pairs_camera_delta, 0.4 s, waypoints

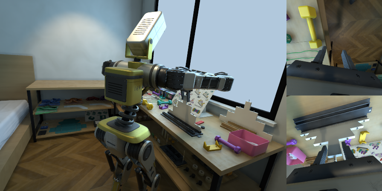R 321 28 1077, 16 92 36, -43 -26 87, 48. L -70 -42 1395, -8 96 26, -99 -5 -11, 50. Base. Camera 471, 8 -96 -25

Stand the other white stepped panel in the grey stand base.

R: position x=+6 y=-84 z=-23 rotation rx=+0.1 ry=+0.0 rz=+0.0 | L: position x=+0 y=+0 z=+0 | base forward=+0 left=+0 turn_left=+0.0
